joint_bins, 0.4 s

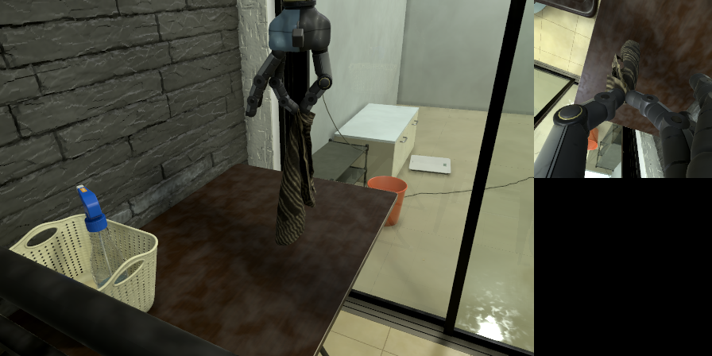R joints 2 56 -14 47 10 76 -32, 953 -123 1100, 2 -4 -100, 94 34 0, 0, tips 0 -10 176, 30 95 176, 0 13 178, -30 95 176. Torso joints 546. Camera 632 565 1299, 46 -78 -43, -87 -49 -5

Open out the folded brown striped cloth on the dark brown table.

126 136 121 113 137 137 183 0 128 128 128 128 128 128 128 128 128 128 128 128 128
